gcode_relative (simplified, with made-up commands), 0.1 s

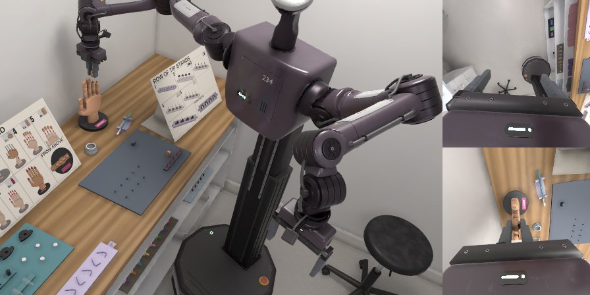R 257 -712 1093, 0 1 -100, -29 96 1, 17. L 473 410 1325, 0 0 -100, 0 -100 0, 110. Base. Camera 1032 569 2064, -60 -44 -66, -69 71 15

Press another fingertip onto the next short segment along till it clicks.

T1 G91 G1 X-0.1 Y0.3 Z-3.9 A0.0 B0.0 C0.0 S0.2
T2 G91 G1 X-0.5 Y0.2 Z0.1
